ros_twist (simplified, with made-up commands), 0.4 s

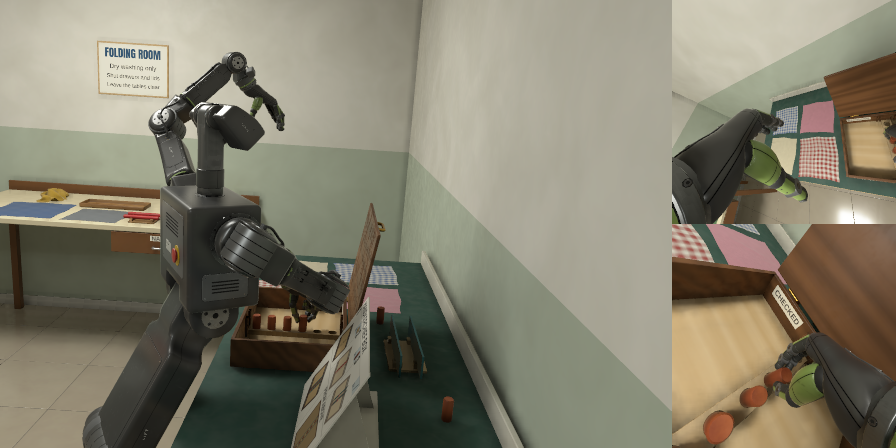R 381 198 69, 0 0 -100, 100 1 0, 17, tips 14 30 124, 24 61 125, 6 64 125, -10 43 56, -22 41 51. L 346 477 635, 0 0 -100, -100 0 0, 96, tips 15 12 123, 21 -106 124, 4 -106 125, -13 -107 122, -28 -104 102. Base. Camera -382 -1327 777, 48 85 -23, 88 -48 6

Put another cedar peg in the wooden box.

right_twist: {linear: {x: 0.000, y: 0.000, z: -0.023}, angular: {x: 0.00, y: 0.00, z: 0.00}}
right_gripper: {position: 0.003}
right_thumb: {thumb_x: 0.004, thumb_y: 0.000, thumb_z: 0.000}
right_index: {index_x: 0.000, index_y: 0.000, index_z: 0.000}
right_middle: {middle_x: 0.000, middle_y: 0.000, middle_z: 0.000}
right_ring: {ring_x: 0.000, ring_y: 0.000, ring_z: 0.000}
right_little: {little_x: 0.000, little_y: 0.000, little_z: 0.000}
left_twist: {linear: {x: 0.000, y: 0.000, z: 0.000}, angular: {x: 0.00, y: 0.00, z: 0.00}}
left_gripper: {position: 0.096}
left_thumb: {thumb_x: 0.000, thumb_y: 0.000, thumb_z: 0.000}
left_index: {index_x: 0.000, index_y: 0.000, index_z: 0.000}
left_middle: {middle_x: 0.000, middle_y: 0.000, middle_z: 0.000}
left_ring: {ring_x: 0.000, ring_y: 0.000, ring_z: 0.000}
left_little: {little_x: 0.000, little_y: 0.000, little_z: 0.000}
cmd_vel: {linear: {x: 0.000, y: 0.000}, angular: {z: 0.000}}
